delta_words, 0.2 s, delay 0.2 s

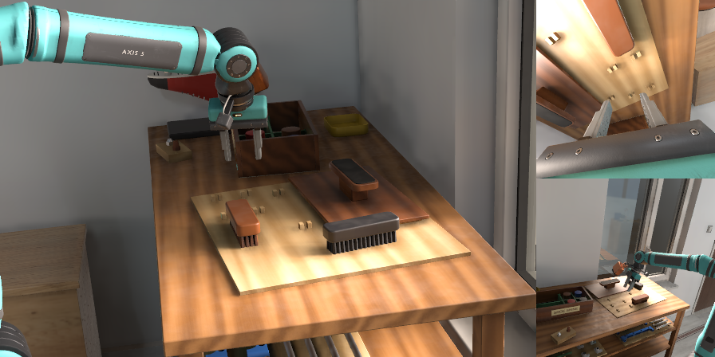R -86 537 1707, 1 95 31, -100 0 4, 50. Base. Camera 1472, -2 33 94, 100 7 0

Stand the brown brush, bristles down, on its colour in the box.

R left 3 down 12 near 110 ccw 14 B500500500
